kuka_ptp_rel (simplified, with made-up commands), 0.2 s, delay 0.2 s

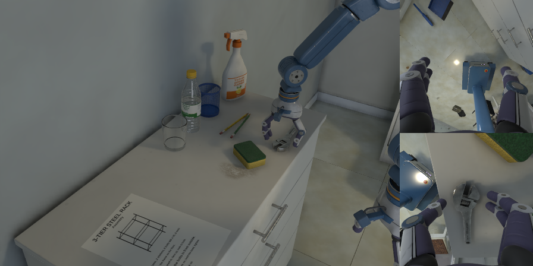R joints 118 16 77 -12 -39 38, 604 -340 894, 0 0 -100, 73 -68 0, 75, tips 0 -47 145, 12 45 146, -12 45 147. L joints 125 0 67 0 -57 90, 659 225 1017, 0 0 -100, 0 -100 0, 126, tips 0 75 145, 12 -74 147, -12 -74 147. Torso joints 783. Camera 1108 636 1623, -19 -81 -56, -98 22 2

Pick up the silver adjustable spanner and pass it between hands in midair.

R: PTP_REL {A1 -0.19, A2 0.08, A3 0.11, A4 0.06, A5 0.50, A6 0.27}
R: GRIP(61.9)
R: SET_thumb({thumb_x 0.0, thumb_y 4.9, thumb_z -0.5})
R: SET_index({index_x 0.0, index_y -3.8, index_z 0.0})
R: SET_middle({middle_x 0.0, middle_y -3.5, middle_z -0.5})
L: PTP_REL {A1 -0.07, A2 -0.01, A3 -0.11, A4 0.00, A5 -0.06, A6 0.00}
